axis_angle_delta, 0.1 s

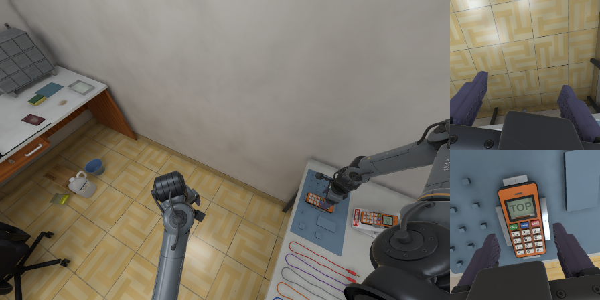R 128 -622 868, 0 0 -100, -34 94 0, 72. L 456 -81 1074, 0 0 -100, 0 -100 0, 94. Base. Camera 213 -49 1730, 43 -39 -82, -68 -74 0

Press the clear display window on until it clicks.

right position: 2.6 0.8 3.0; rotation: 0.57 0.82 -0.07 0.1; gripper: 9.3
left position: 0.0 0.0 0.0
base: 0.0 0.0 0.0
